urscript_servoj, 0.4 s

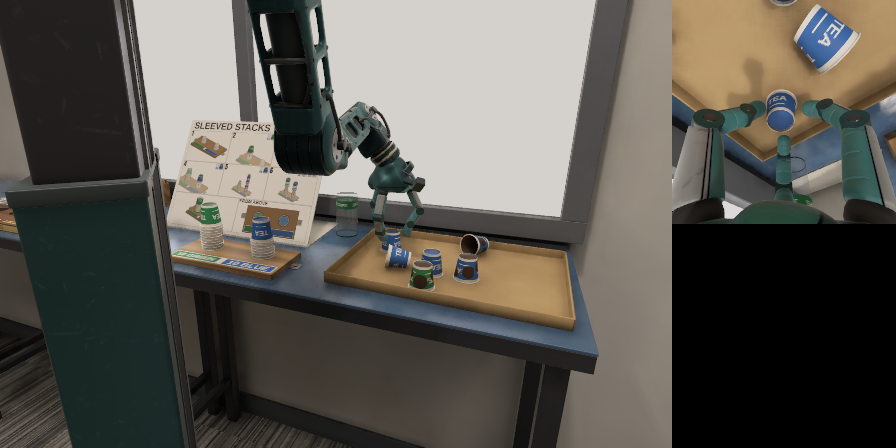R joints -52 12 88 -38 -87 -109, 374 266 52, 1 0 -100, -93 36 -1, 50, tips 0 -33 152, 29 17 152, -29 17 152. Torso joints 745. Base. Camera -27 -532 356, 31 90 -31, 94 -33 -1
servoj([-0.9104, 0.2104, 1.5284, -0.6689, -1.5143, -1.9015])
rq_move(169)
set_thumb([0.000, -0.033, 0.152])
set_index([0.029, 0.017, 0.152])
set_middle([-0.029, 0.017, 0.152])
set_torso([0.745])
set_base([0.000, 0.000, 0.0000])

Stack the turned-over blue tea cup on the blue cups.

servoj([-0.8986, 0.2138, 1.5124, -0.6675, -1.4971, -1.9025])
rq_move(183)
set_thumb([0.000, -0.030, 0.153])
set_index([0.025, 0.014, 0.153])
set_middle([-0.026, 0.015, 0.152])
set_base([0.000, 0.000, 0.0001])
